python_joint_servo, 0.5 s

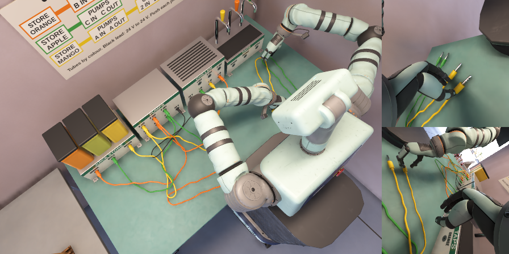R joints 44 84 -28 106 144 -84 -40, 451 -300 148, 11 1 -99, 1 100 2, 20, tips 12 23 104, 18 55 105, 4 55 105. L joints 111 12 -100 102 103 -26 -6, 276 -185 44, 9 -5 -99, 47 88 -1, 20, tips 12 -23 105, 18 -56 105, 4 -55 106. Torso joints 211. Base. Camera 49 362 1104, 36 -17 -92, -64 -76 -10
right.servo_j([0.773, 1.473, -0.484, 1.844, 2.510, -1.473, -0.697])
right.gripper.move(0.020)
right.move_thumb(0.012, 0.023, 0.104)
right.move_index(0.018, 0.055, 0.105)
right.move_middle(0.004, 0.055, 0.105)
left.servo_j([1.934, 0.215, -1.750, 1.772, 1.792, -0.460, -0.103])
left.gripper.move(0.020)
left.move_thumb(0.012, -0.023, 0.105)
left.move_index(0.018, -0.056, 0.105)
left.move_middle(0.004, -0.055, 0.106)
torso.move(0.211)
base.move(0.000, 0.000, 0.000)

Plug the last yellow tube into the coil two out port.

right.move_middle(0.003, 0.056, 0.105)
left.servo_j([1.882, 0.174, -1.798, 1.732, 1.708, -0.422, -0.087])
left.move_thumb(0.013, -0.023, 0.105)
left.move_index(0.018, -0.055, 0.106)
left.move_middle(0.004, -0.056, 0.106)
